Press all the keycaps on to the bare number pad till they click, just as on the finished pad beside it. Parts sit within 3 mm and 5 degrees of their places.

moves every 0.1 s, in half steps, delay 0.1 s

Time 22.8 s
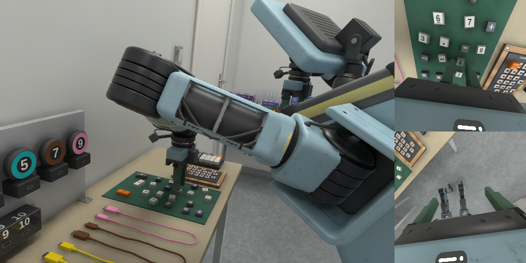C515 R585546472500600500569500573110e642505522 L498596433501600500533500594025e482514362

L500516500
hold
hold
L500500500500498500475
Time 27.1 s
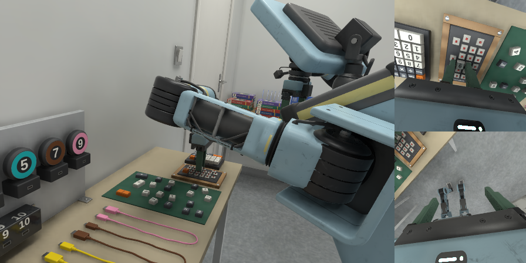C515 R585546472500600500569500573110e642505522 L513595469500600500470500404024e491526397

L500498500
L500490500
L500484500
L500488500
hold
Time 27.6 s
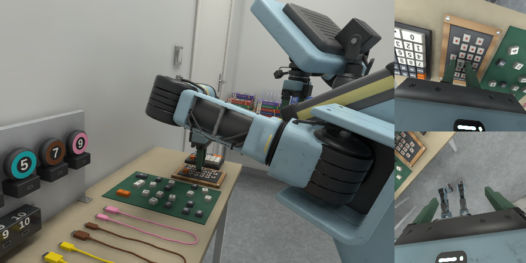C515 R585546472500600500569500573110e642505522 L513593469500600500470500404024e491525397

hold
L500500500500500500476
hold
hold
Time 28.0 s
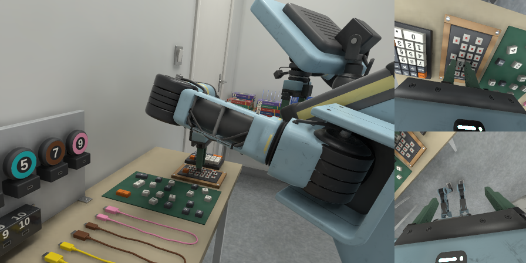C515 R585546472500600500569500573110e642505522 L513593469500600500470500404014e491525397

hold
hold
L500510500
L500520500
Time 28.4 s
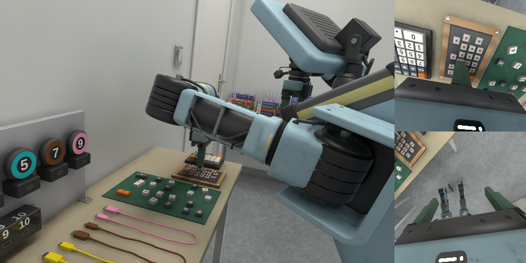C515 R585546472500600500569500573110e642505522 L513593469500600500470500405000e491525397

L500526500
L500534500
L500536500
hold
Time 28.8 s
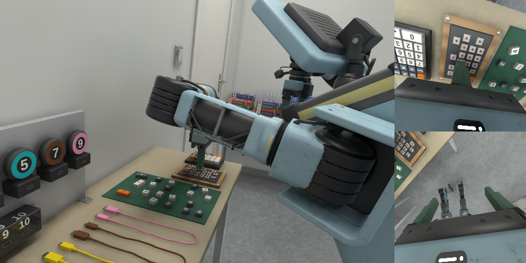C515 R585546471500600501569499573110e641505522 L513594469500600501471500404000e491526397

hold
L500514500
L500494496500502500525
L493486477500502500500
L483482455
L468484423500502500500e467482426
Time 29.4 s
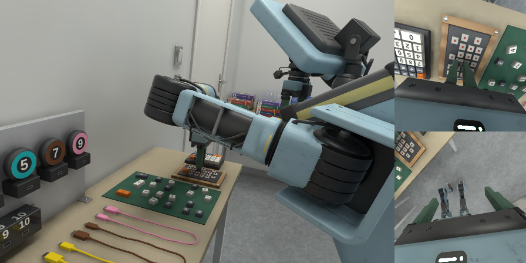C515 R585546472500600500569500573110e642505522 L513593467500600500470500405021e490525395

L460490397500504500500e460482397
L454494381500506500500e461492380
L451500373498506499500e468502370
L451500373498506499500e478508366
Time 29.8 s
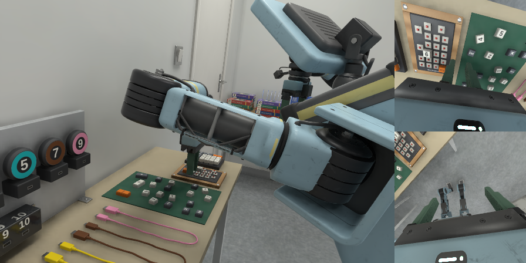C515 R585546472500600500569500573110e642505522 L505590447500600500467500406025e482522374

L453506374e489512362
L460512393500504500500e500516382
L467518416e505518408
L479518445498502499500e506514441
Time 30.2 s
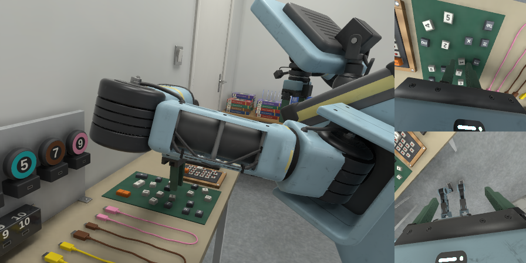C515 R585546472500600500569500573110e642505522 L495591421500600501464501407025e479525346

L488516468
L495510487
hold
hold
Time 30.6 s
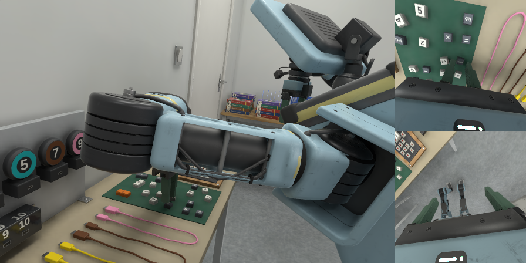C515 R585546472500600500569500573110e642505522 L492595412501600500463501407025e480527337

hold
L499512502
L501522503
L502520501
